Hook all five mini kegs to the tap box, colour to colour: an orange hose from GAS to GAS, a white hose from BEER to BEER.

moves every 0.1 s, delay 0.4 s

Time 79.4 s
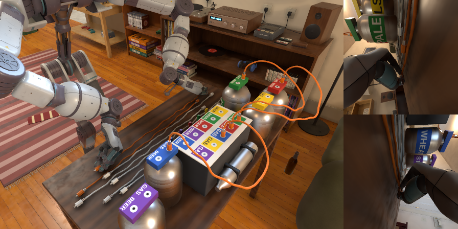C539 R423692405447555435574493434000t520545653i524574656m509554582e370583402 L545693544557554562424507565000t520455652i524425654m509444579e514598621

R500501500
hold
hold
hold
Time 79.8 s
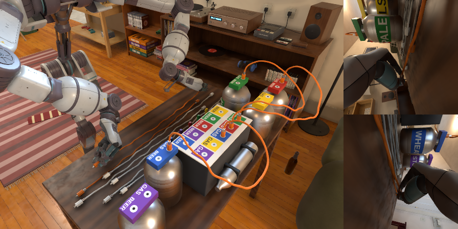C539 R423688405447555435574493434001t520543653i524574656m509555579e369581401 L545688544557554562424507564002t520457652i524426655m509444578e514597622

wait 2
R501490501 L498490497
R501478502t503516495i503483494 L495479494t501488497i502512496e503490500
R502467503501502498500i503482494 L493469490498499501500i502513496e503488499
R502462503502504496500t503517495 L492466487496497502500t501487496i502514495e503489498
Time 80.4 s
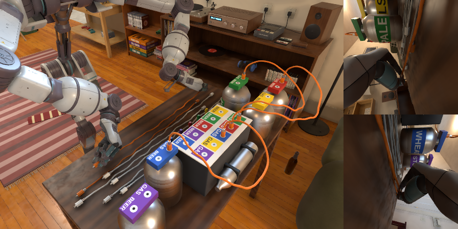C539 R423688405447555435574493434001t520544653i524574656m509556579e369581401 L545688544557554562424507564002t521457652i524426655m509444578e514597622

R502456502504506494500 L491461482494495503500t502487496e504488497
R502450501505507492500t503519494i503481493 L491456478491493504500t503485496i503515495e505487494
R502446500506509491500t504522493i504478492 L491453474489491505500t503482494i503518494e505487491
R501445498507511490500t504525491i505474490 L492453472488491506500t504479492i504521492e505488488
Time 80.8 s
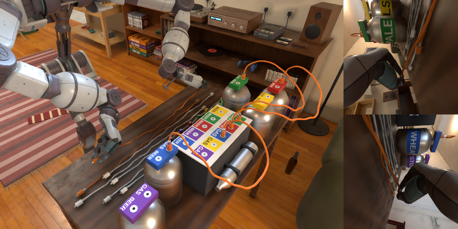C539 R424679406447556436573492432001t520544653i524573656m509556579e366575399 L543679541556556561423507564001t520456653i524426655m509444578e515593622

R501444496508512488500t504528489i505471488 L494453470488490506500t504476491i504524490e506489485
R501446495508512488500t505530487i504468486 L496456469487490507500t503482494i503518493e506491483
R502446493508512488500t506532486i503465484e469479497 L498458467486489507500t502486496i501515495e506491482
R502448492508512488500t508532486e471480498 L500461467486489506500t503488496i501513495e505492480
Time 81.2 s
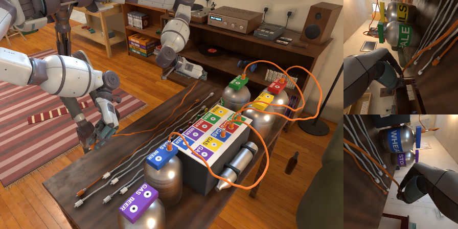C539 R425655406449569449562489423000t520544653i526573656m509556579e354563396 L538659530544569557416510553000t520456652i525426655m509444578e517587619

R503450491508512487500t508529488i505468486m500500499e473483499 L501464467487490506500e504494479
R504453489508513487500t508524491i504473489e476486500 L502466467487490506500e504495479
R507453487508512487500t508518494i503479492e479487500 L504468466486490507500e503496478
R508455485508512488500t507515495i503483494e481488501 L505471465486490507500e503497477
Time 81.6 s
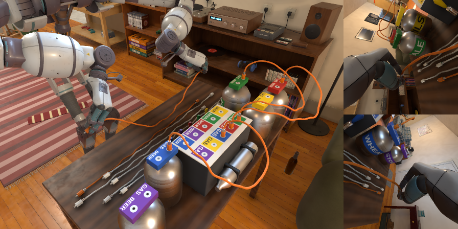C539 R425636405454581464548489413000t517545652i525573656m509556579e341555395 L536644518531581549409510539001t520456653i524426655m509444578e519583612

R510457482508512488500t506516495e484489501 L507473464486490506500e503497477
R512459481508512488500e488490501 L507475463486490506500t503485495i502515495
R515461478508512487500e491492501 L508477461486490506500t503482494i503518494
R518463476508512487500e496493501 L509479460486490506500t504479493i504521493
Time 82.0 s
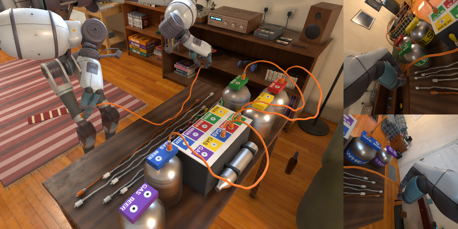C539 R428617401466592481531491405000t519544653i524573656m509556578e332549395 L536631504516592536403507524001t520456652i524426654m509444578e520582603

R522467473508512487500t504520494i503479493e501493501 L510483457486490506500t504476491i504524491
R526470470508512487500t504523492i503476491 L510485456486490506500t504473490i504527489
R530476467508511487500t504526490i504473489 L510488453486490506500t505470488i505529487
R533482465508511487500t505529489i506470488 L509492451486490506500
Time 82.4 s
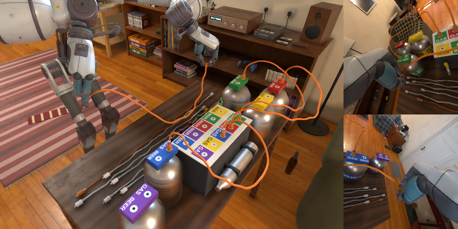C539 R434600393481598497512499401001t521544653i525574656m509556578e328546396 L539621487502598518400501508001t520456652i524426654m509444578e521581591

R536487463507511487500t506532487i506467486e520501500 L508495448486490505500
R537493462506511488500t506533486i507466485e523500501 L506498447487491505500e493506462
R538500463506510489500e526504501 L504503448488492505500e491505462
R539502463505509490500e529505502 L502502447489493503500e489502461
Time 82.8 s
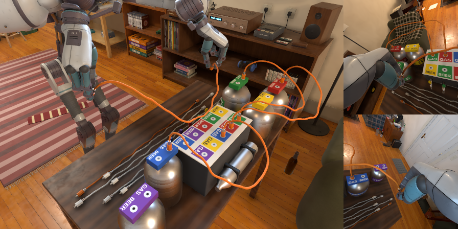C539 R446588381499599510496510401000t520544653i524574656m509556578e333545396 L542615467491600499401491494000t519456652i524427654m509444578e519583577

R538514463503506493500e533508503 L497510447492495502500e486505458
R537519463500503495500e535509504 L494513446495497500500e484503455
R534525464498501496500e532511504 L490513447496499498500e483502457
R528533467496501496500e525516503 L486519449496500496500e482506461
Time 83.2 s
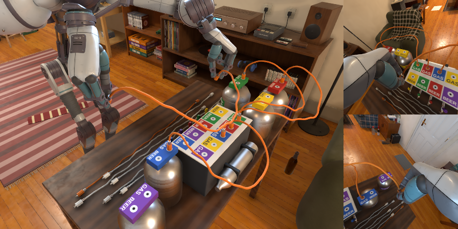C539 R462585366518597519484522404000t520545653i524573656m509556578e345546396 L544614445484597480403480484000t519456652i524427654m509444578e515585560

R519539472492501493500e506521499 L482519452493500492500e484511470
R509543477489500489500e487525495 L479520456490500489500e486515479
R497546484488500488500e471528492 L476523462489500487500e488520486
R489543490488500488500e463526492 L477522466489500487500e488520489
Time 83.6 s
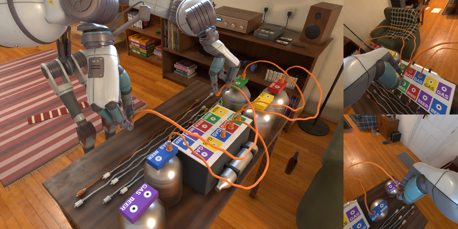C539 R476594351524595520481525405000t520545653i524573656m509556578e358550397 L540619423483595473404478481000t519456652i524427654m509444578e508586542

R485540497489500489500e462523494 L478523472490500489500e489521491
R485537501491499491500e466521496 L482524478491500491500e490520493
R489532502494499493500t506530488i506468486e476517498 L486523484493500493500t506473489i505527488e491517495
R493527502496500495500t505523491i505475490 L491522488496500495500t506476491i504524490e492514496
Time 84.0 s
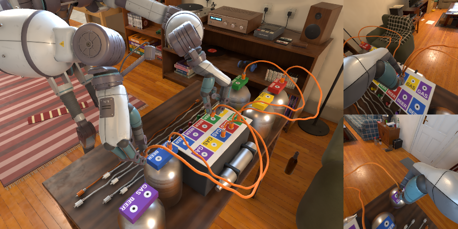C539 R480610341537593507483515403000t520545653i524573656m509556578e350560395 L532628405497592461402489483000t519456652i524427654m509444578e502592534

R496520501498500497500t504517495i503482494m500501499 L495517492497500497500t505483495i502517494m500500499e494510497
R497515502499500498500t504516495 L496514495t504488497i500513496
R498507500m500500501 L498506498499500499500t504487496
Ri502483494m500499501 Li502513496
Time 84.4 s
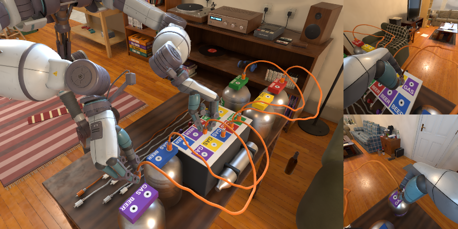C539 R474626340548588497485505401000t520545653i525573656m509556578e340567394 L525638395508587451401499484000t519455652i526427655m509444578e498599532

hold
hold
hold
hold
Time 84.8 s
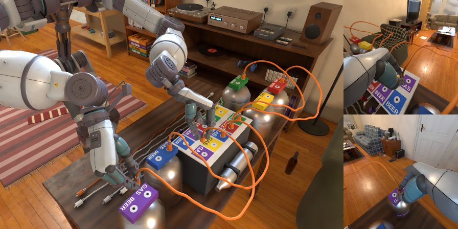C539 R474630341549587496485504401001t521544653i524574656m509556578e338569394 L524641394509586450401501484001t521456653i524426655m509444577e497601531

hold
hold
Lt502487496i502514495m500500501
hold
